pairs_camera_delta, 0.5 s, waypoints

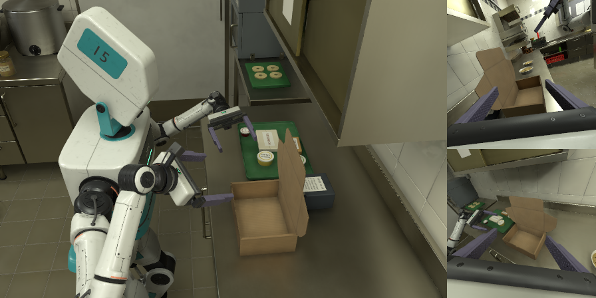R -25 74 1020, 61 4 79, 52 73 -44, 128. L 51 -23 1428, 31 68 -66, -94 32 -11, 124. Base. Camera 1916, 0 -79 -61

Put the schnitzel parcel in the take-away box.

R: position x=+0 y=+0 z=+0 | L: position x=+59 y=-42 z=+96 rotation rx=+5.1 ry=-32.9 rz=-8.9 | base forward=+0 left=+0 turn_left=+0.0
